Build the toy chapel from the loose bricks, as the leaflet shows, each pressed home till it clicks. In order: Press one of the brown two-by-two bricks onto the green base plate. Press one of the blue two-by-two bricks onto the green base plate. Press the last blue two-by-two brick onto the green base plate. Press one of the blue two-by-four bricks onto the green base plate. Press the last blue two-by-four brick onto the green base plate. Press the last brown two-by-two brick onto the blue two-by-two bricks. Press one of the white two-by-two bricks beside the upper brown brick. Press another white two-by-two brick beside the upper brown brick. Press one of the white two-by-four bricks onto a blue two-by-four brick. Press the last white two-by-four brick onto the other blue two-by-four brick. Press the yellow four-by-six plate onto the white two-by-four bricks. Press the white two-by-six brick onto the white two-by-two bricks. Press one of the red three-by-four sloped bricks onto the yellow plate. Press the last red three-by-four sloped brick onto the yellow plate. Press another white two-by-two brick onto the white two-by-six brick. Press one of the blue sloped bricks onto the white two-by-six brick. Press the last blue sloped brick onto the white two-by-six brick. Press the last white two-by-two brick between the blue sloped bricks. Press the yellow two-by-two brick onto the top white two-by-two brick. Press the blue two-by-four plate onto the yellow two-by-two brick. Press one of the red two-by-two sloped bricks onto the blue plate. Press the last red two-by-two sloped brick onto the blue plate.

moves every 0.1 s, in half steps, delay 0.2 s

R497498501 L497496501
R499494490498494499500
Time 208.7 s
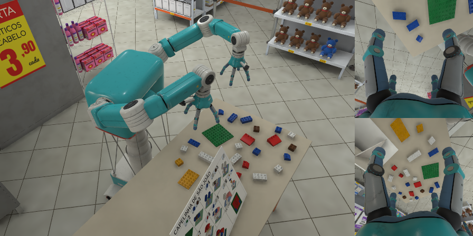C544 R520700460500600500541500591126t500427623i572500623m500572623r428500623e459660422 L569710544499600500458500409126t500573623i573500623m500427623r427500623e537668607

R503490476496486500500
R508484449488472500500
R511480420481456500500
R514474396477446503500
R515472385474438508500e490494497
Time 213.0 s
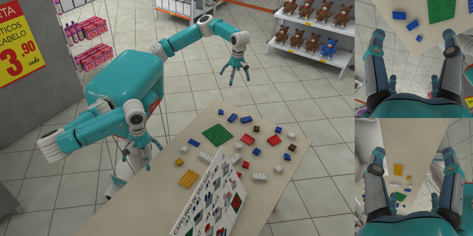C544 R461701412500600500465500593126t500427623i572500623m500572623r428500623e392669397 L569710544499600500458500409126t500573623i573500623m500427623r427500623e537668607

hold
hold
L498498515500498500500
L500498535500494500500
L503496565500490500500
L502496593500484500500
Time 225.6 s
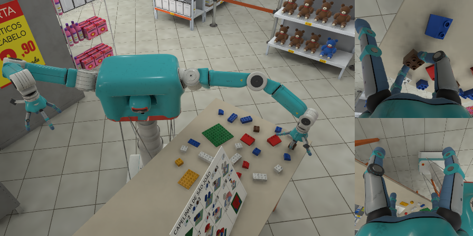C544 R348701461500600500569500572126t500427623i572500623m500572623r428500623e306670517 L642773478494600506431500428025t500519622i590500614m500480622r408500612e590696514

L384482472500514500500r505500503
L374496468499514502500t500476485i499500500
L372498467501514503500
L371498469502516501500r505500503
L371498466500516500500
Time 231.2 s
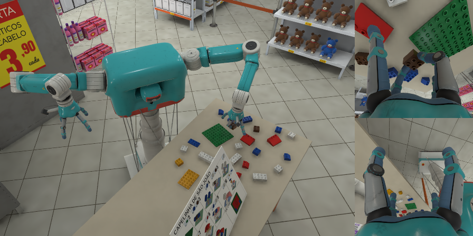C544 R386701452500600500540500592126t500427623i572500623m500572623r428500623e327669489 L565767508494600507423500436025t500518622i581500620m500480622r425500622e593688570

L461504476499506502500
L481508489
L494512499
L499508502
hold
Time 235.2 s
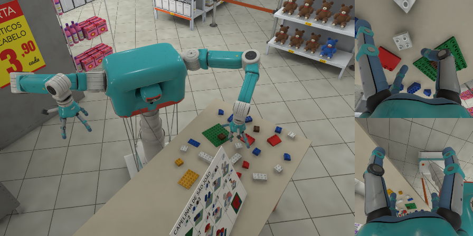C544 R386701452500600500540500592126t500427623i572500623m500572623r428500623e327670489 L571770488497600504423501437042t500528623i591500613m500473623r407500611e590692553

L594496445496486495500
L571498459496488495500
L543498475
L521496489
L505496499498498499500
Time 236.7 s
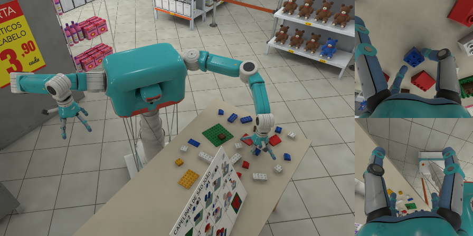C544 R386701452500600500540500592126t500427623i572500623m500572623r428500623e327670489 L595777473500600500430500429043t500528623i596500609m500471623r404500609e587701542

L499502502t500495500m500505500
Lt500495500
Lt500495500m500505500
L499492502t500495500m500505500
L496478502500498500500t500490495i499500501m500514494r502500501
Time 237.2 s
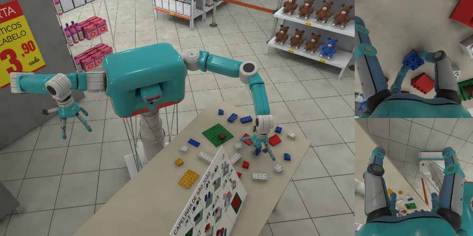C544 R386701452500600500540500592126t500427623i572500623m500572623r428500623e327670489 L595779473500600500430500429030t500520623i596500609m500477623r404500609e587702541

L490460505498492499500t500481488i496500503m500528483r504500504e504472512
L470442515498476499500t500474482i495500504m500537472r505500504e509456520
L450438526500460500500t500475483i495500504m500536474r505500504
L427458535500442500500t500475484i495500504r505500504
L415480540500430500500i495500504r506500504
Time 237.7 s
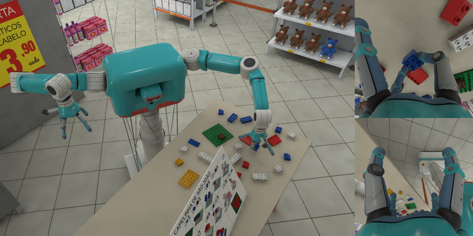C544 R386701452500600500540500592126t500427623i572500623m500572623r428500623e327670489 L591770475501600500439500421025t500518622i592500612m500479622r408500612e587697544

L408496545499424502500i494500504
L409498543499424502500i494500504r506500504
L406498544499424502500i494500504r506500503
L406498544499424502500i494500503r506500503
L411498542499428502500i496500502r506500503e496486495
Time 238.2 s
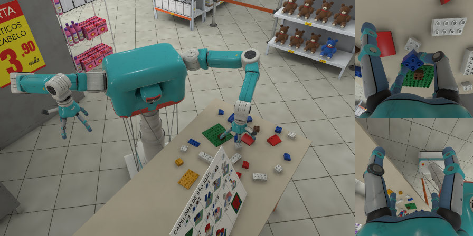C544 R386701452500600500540500592126t500427623i572500623m500572623r428500623e327670489 L567766486501600500499500400025t500517622i585500617m500479622r415500617e589690551

L419500538500432500500r505500503
L439502528500448500500i497500502
L461504518500466500500
L480508509
L493512503i499500500r501500500
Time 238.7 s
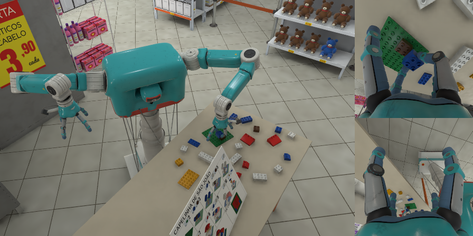C544 R386701452500600500540500592126t500427623i572500623m500572623r428500623e327670489 L548767495501600500550500413025t500517622i580500620m500479622r423500621e588687549

hold
hold
Li499500500m500536474
hold
L500500500500498500500
L501506498502498501500
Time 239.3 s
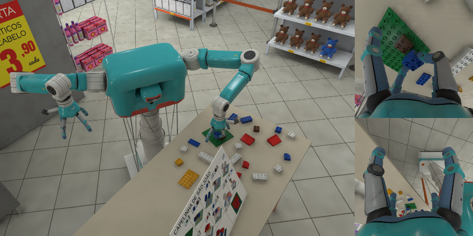C544 R386701452500600500540500592126t500427623i572500623m500572623r428500623e327670489 L546769496501600500556500417025t500518622i577500621m500479622r424500622e588689548

L499514497505498503500
L498518499
L500518500
L502516501
L502516504
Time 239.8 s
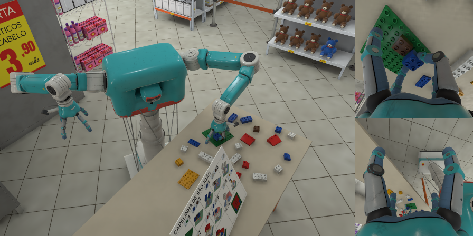C544 R386701452500600500540500592126t500427623i572500623m500572623r428500623e327670489 L546772495499600503557503418025t500518622i576500622m500479622r424500622e588690546

L501514503
L501510503
hold
L500500500
L500502500
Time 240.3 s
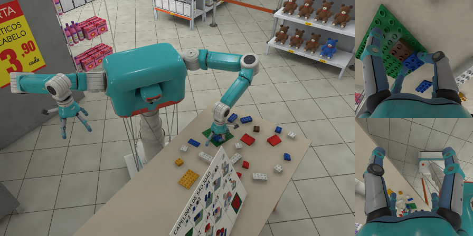C544 R386701452500600500540500592126t500427623i572500623m500572623r428500623e327670489 L546776495499600502557502418025t500517622i576500622m500479622r424500622e588693545

L501506503
L501512503
L501518503
L501522505
L501520505
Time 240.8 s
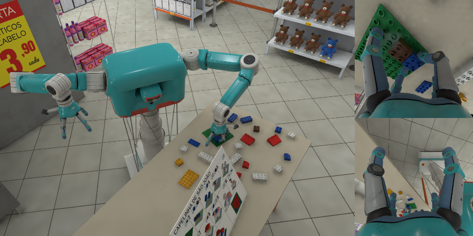C544 R386701452500600500540500592126t500427623i572500623m500572623r428500623e327670489 L546777495499600502557502418025t500517622i576500622m500479622r424500622e588693545

Li499500500m500535476
hold
hold
L502510504t500487494m500520491
L501504503500500500500t500501500i501500500m500501500
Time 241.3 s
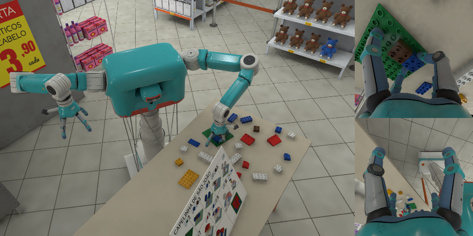C544 R386701452500600500540500592126t500427623i572500623m500572623r428500623e327670489 L546778495499600501557502418024t500517622i575500622m500479621r424500622e588694545

L501500503t500501500m500499500
L501496503t500503500m500498500
L502494501
L502492501
L502478501
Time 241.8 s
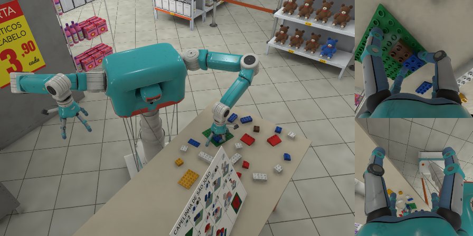C544 R386701452500600500540500592126t500427623i572500623m500572623r428500623e327670489 L546777495499600502557502418030t500520622i576500622m500476622r424500622e588694546

L503464502e501474510
L524452507499496502500
L550448509498492503500t500506501i509500495m500497501r491500495
L584464516496488502500t500507501i512500494m500496501r486500492
L609484521495484504500i512500493m500496501
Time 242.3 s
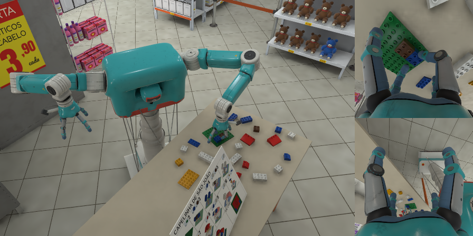C544 R386701452500600500540500592126t500427623i572500623m500572623r428500623e327670489 L550770496499600501558502419031t500521622i576500622m500476622r424500621e589689549

L621496524497482505500i511500492r490500494
L625498524495480504500t500502500i508500493r492500495
L625498524495482504500t500501500i509500493m500499500r494500495
L625498524494482506500r496500497
L624498523492482505500r497500497e502498536
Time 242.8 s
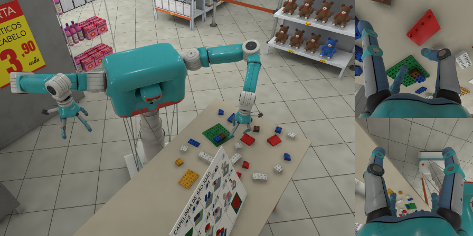C544 R386701452500600500540500592126t500427623i572500623m500572623r428500623e327670489 L580767502495600496570501429042t500528623i590500614m500472623r407500611e593687569

L625498524493480503500i503500497
L624496523493482503500i502500498r498500498
L621498524493482503500i502500498
L615498523495482501500i502500498
L604500521495484501500
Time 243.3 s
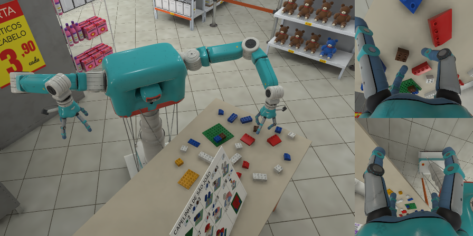C544 R386701452500600500540500592126t500427623i572500623m500572623r428500623e327670489 L613767508491599489581501442043t500528623i594500611m500472623r404500609e594688577

L577510516496488502500
L548518510497492501500
L523512505
Li502500498
hold
